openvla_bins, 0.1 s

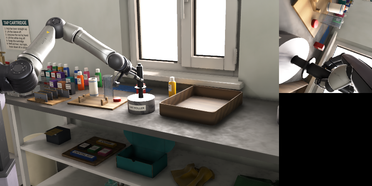R 3 -64 1517, 79 46 40, -33 -24 91, 21, tips 13 21 104, 18 56 105, 3 53 105, -10 49 102. Base. Camera 509, -4 -96 -28

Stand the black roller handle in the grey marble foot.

128 128 128 128 128 128 68 127 127 128 128 130 128 128 130 128 128 130 127 128 128 128
